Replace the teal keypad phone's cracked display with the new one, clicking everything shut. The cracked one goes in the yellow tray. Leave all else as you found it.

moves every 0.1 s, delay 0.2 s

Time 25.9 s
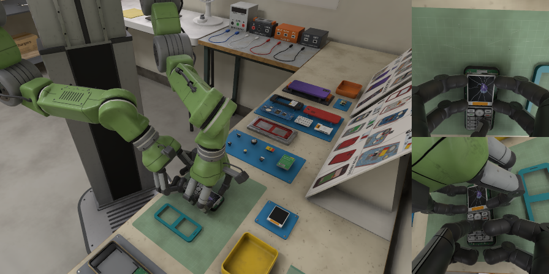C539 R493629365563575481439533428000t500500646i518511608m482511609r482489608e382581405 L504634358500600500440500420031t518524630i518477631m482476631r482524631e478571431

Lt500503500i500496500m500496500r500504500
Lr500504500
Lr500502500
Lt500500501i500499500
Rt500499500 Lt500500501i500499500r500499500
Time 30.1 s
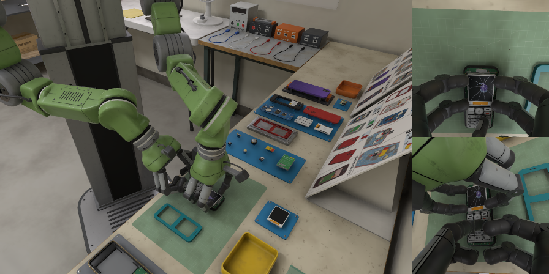C539 R493629365563575481439533428000t500499647i518511608m482511609r482489608e382581405 L505633358500600500440500420029t518523631i518478631m482478631r482523631e478570431

L500495501
hold
Rt499500500
Rt500500499
hold
R500500501 L499497500
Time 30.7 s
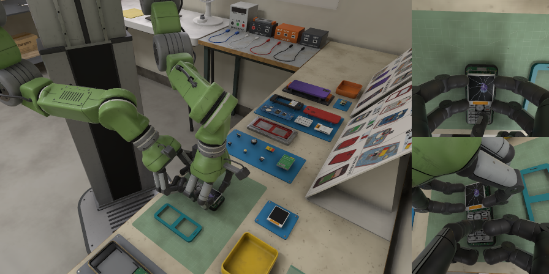C539 R493629364563575481439533428000t500499647i518511608m482511609r482489608e382581405 L505631358500600500440500420029t518524631i518478631m482478631r482523631e478570431

R501493502t500502499 L500485498
R501484501t500503499 L503475493498500498500
R494478495500503500500t500502500 L511475478495500493500
R482478487500506500500t500499501 L518483463492500489500
R469483478500509500500 L523490453491500488500
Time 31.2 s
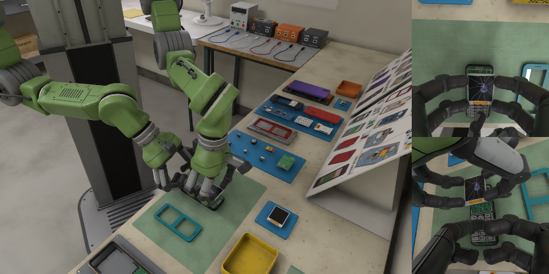C539 R492624364562576481438533429000t500501645i518511608m482511609r482489608e382580405 L507624354504600497440500420029t518524631i518478631m482478631r482523631e479568429

R461488472500511500500t500499501 L524496451490500487500
R457491470500513500500 L524497450490500486500
R457490470499513500500 L524500451490500486500
R457491470499513500500 L522506455489500487500
R459492472499513500500 L518514463490501488500
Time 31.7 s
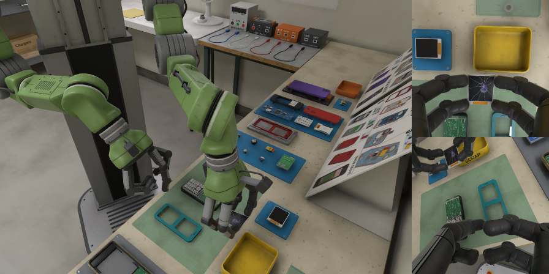C539 R473617350558576469426533442000t500500647i518511608m482511609r482489608e373578412 L520621328525595482441501419029t518524630i518478630m482478631r482523631e482565414

R466493477500511500500 L511520479493501491500
R476494483499508501500 L504520492495501494500
R487497491499504501500 L500513500
hold
hold
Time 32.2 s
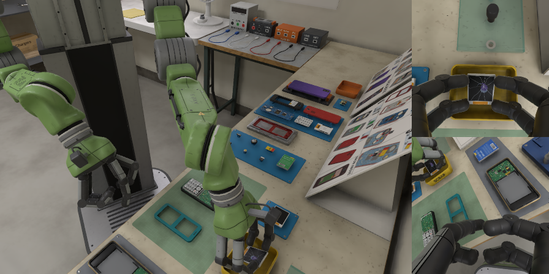C539 R458614339552576461418533454000t500500647i518511608m482511609r482489608e371577417 L526629318537589473440500420029t518524630i518478630m482478631r482523631e482566409

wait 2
Lt500492496i500514493m500515492
Lt500496499i500507498m500508497r500492497
L500499501t500501500i500501500m500500501r500499500
Li500499500m500499500r500501500
Lt500502500i500498500m500498500r500502500
